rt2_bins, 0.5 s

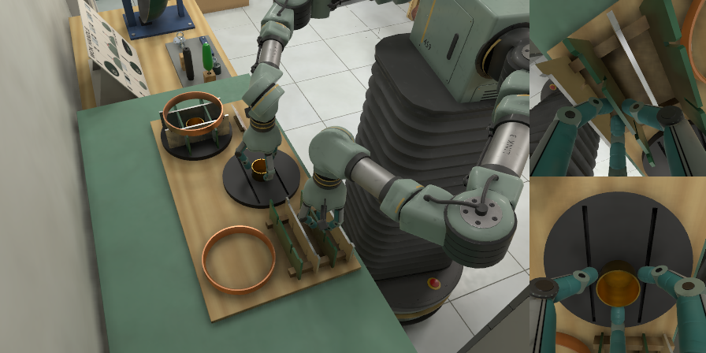R 530 45 59, 1 -1 -100, -95 31 -2, 54, tips 0 -35 147, 31 18 147, -30 17 147. L 432 255 80, 0 0 -100, 98 19 0, 12, tips 0 14 147, 12 -7 147, -12 -7 147. Base. Camera 659 772 873, -12 -64 -76, -98 18 1

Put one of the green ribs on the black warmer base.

0 115 78 186 128 129 128 132 128 125 128 130 129 128 126 130 128 128 128 128 128 128 128 249 128 129 128 127 128 128 133 131 127 128 128 128
